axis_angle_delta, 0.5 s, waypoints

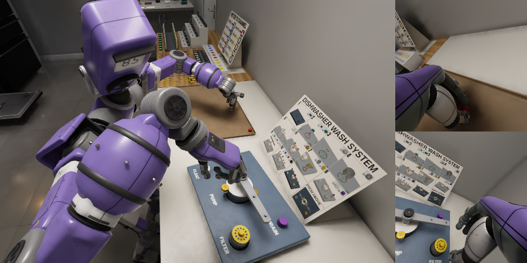R 421 -238 332, 0 0 -100, 100 0 0, 39, tips 15 20 125, 24 74 126, 6 74 126, -10 40 66. L 497 469 33, 0 0 -100, -30 -95 0, 11, tips 15 -34 124, 24 -58 125, 7 -60 125, -10 -40 60. Base. Camera 402 -534 730, -8 74 -66, 99 10 -1

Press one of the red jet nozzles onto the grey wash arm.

right position: 0.0 0.0 0.0; gripper: 4.0; thumb: 0.0 0.0 0.0; index: 0.0 0.0 0.0; ring: 0.0 0.0 0.0
left position: 2.8 -8.2 4.4; rotation: 0.01 0.00 -1.00 16.8; gripper: 0.0; thumb: 0.1 -0.9 -0.2; index: -0.1 0.5 -0.2; middle: 0.0 0.5 -0.2; ring: 0.0 -0.1 -0.3
base: 0.0 0.0 0.0
